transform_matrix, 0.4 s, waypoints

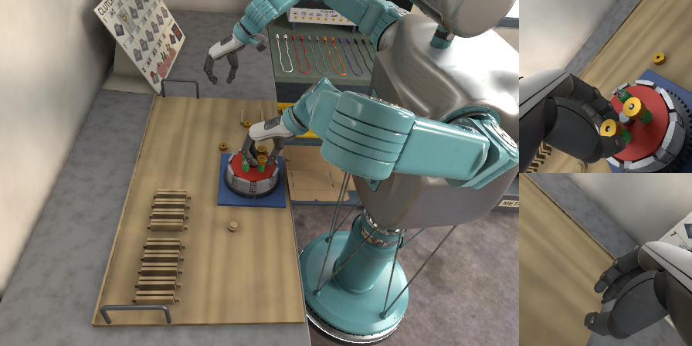R 537 -270 970, 0 0 -100, 100 1 0, 26, tips 15 26 125, 24 68 125, 6 67 125. L 429 60 959, 1 2 -100, -98 17 -1, 17, tips 16 -31 125, 24 -62 126, 6 -63 125. Base. Camera 508 676 1552, -8 -69 -72, -100 4 8
right matrix: -0.007 1.000 -0.001 0.537 1.000 0.007 0.003 -0.270 0.003 -0.001 -1.000 0.970; gripper: 0.026; thumb: 0.015 0.026 0.125; index: 0.024 0.068 0.125; middle: 0.006 0.067 0.125
left matrix: -0.173 -0.985 0.012 0.429 -0.985 0.173 0.018 0.060 -0.020 -0.009 -1.000 0.959; gripper: 0.017; thumb: 0.016 -0.031 0.125; index: 0.024 -0.062 0.126; middle: 0.006 -0.063 0.125
base: 0.000 0.000 0.000

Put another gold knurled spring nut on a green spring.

right matrix: -0.006 1.000 -0.002 0.537 1.000 0.006 0.002 -0.270 0.002 -0.002 -1.000 0.969; thumb: 0.014 0.027 0.125; middle: 0.006 0.068 0.125
left matrix: -0.612 -0.791 0.018 0.429 -0.791 0.612 0.012 0.060 -0.020 -0.007 -1.000 0.960; gripper: 0.016; thumb: 0.016 -0.030 0.124; index: 0.024 -0.063 0.125; middle: 0.006 -0.064 0.126
